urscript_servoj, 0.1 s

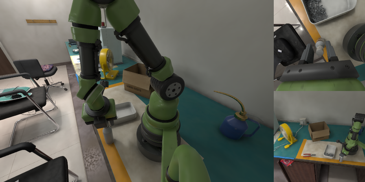R joints -31 31 141 -66 26 -34, 199 49 121, 12 -32 -94, -90 -43 3, 38. Camera 21 293 428, 19 -82 -53, -97 -23 0
servoj([-0.5326, 0.5406, 2.4546, -1.1567, 0.4604, -0.5922])
rq_move(152)

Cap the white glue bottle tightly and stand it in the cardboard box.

servoj([-0.3865, 0.5063, 2.4593, -0.7725, 0.2883, -1.0249])
